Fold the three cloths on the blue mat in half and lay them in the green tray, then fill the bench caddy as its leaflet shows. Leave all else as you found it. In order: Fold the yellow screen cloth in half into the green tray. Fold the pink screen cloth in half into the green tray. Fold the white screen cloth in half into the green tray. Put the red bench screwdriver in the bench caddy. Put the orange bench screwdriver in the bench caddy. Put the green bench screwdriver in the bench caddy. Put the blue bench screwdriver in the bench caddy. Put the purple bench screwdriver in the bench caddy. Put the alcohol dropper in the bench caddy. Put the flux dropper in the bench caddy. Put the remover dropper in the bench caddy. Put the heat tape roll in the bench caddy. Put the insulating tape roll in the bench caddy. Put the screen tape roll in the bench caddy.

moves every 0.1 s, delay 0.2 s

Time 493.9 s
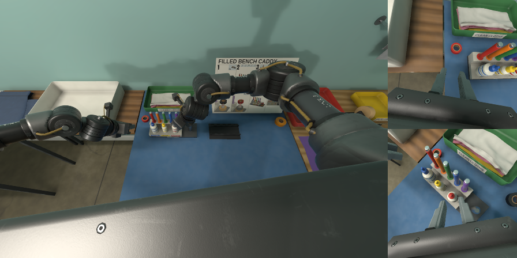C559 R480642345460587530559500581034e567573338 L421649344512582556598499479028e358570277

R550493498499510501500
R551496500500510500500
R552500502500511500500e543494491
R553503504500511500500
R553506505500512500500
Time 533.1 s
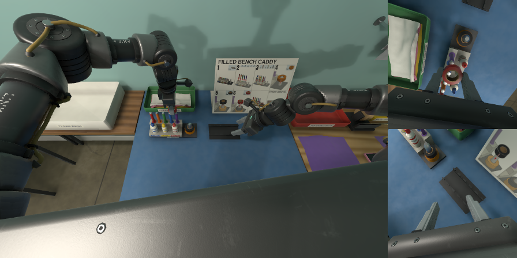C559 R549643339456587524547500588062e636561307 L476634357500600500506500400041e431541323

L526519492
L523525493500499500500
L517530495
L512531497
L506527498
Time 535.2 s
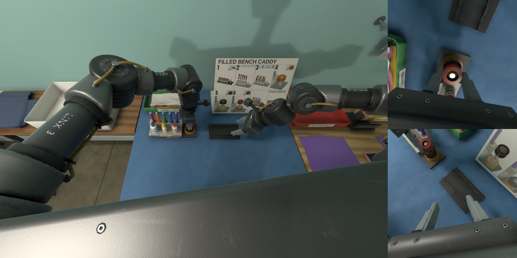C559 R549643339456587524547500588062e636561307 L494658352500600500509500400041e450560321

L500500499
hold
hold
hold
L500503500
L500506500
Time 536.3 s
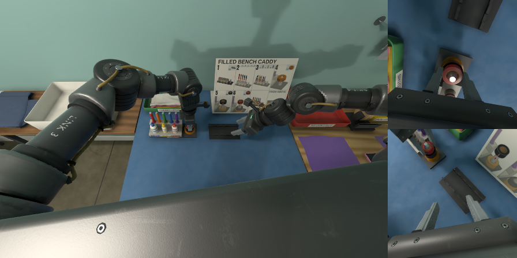C559 R549643339456587524547500588062e636561307 L494661352500600500509500400041e451563320

hold
hold
L500500499500500500517
hold
hold
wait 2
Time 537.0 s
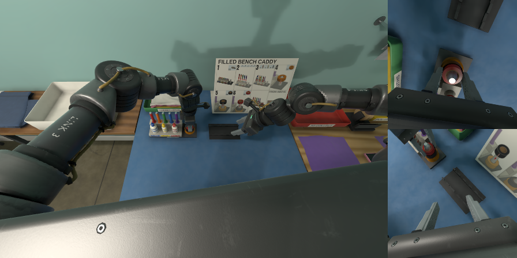C559 R549643339456587524547500588062e636561307 L494662352500600500509500400050e451564320

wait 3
L499492500
L499483500
L500473500
L499467499
L496466494500500499500
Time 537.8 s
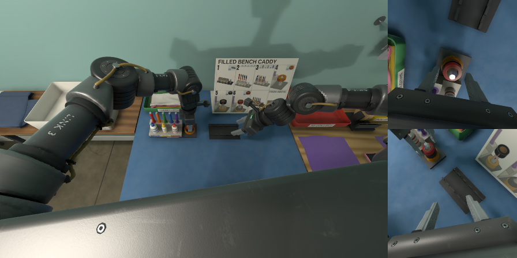C559 R549643339456587524547500588062e636561307 L494658352500600500509500400058e450561321

L491469487500499499500
L486474481500498500500e474478504
L483477478500497500500e474473503
L482478475500497500500e473475501
L481479474499497500500e474481499
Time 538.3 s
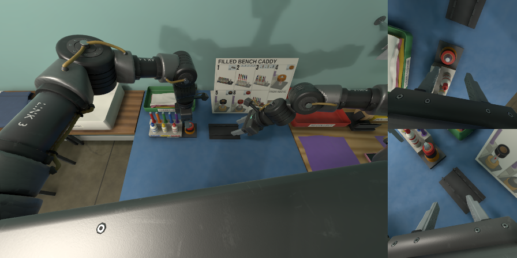C559 R549643339456587524547500588062e636561307 L490642346500600501511501401058e440550323

L478485475499497500500e475481498
L474491475499496500500e474482497
L472495475499495500500
L472496475499495500500
L471497476500495500500
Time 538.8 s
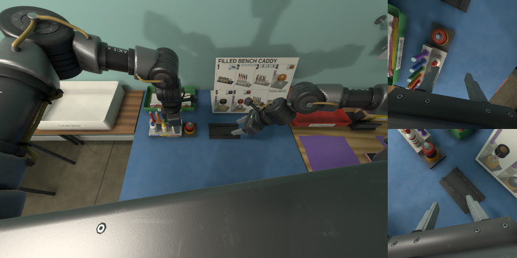C559 R549642339456587524547500588062e636561307 L479634333500600501517501401058e426538322

L472497476500495500500
L477497480499496500500
L484498486499497500500
L492499493
L497500497
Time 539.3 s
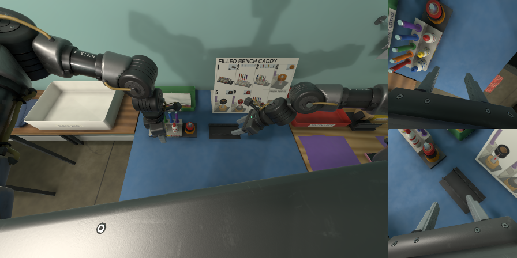C559 R549642339456587524547500588062e636561307 L465632321501600500525500403058e410537319

hold
hold
hold
hold
hold
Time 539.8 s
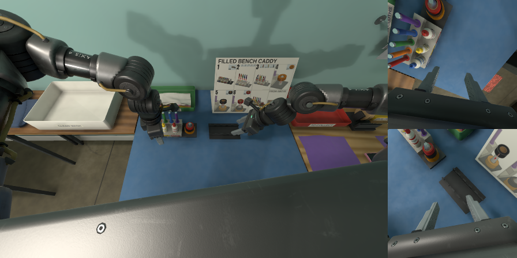C559 R549643339456587524547500588062e636561307 L464632321501600500526500403058e409537319

hold
hold
hold
hold
hold
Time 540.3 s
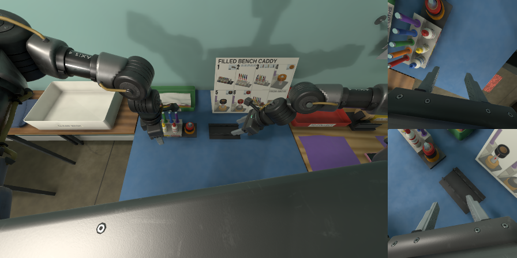C559 R549642339456587524547500588062e636561307 L464632321501600500526500403058e409537319

done
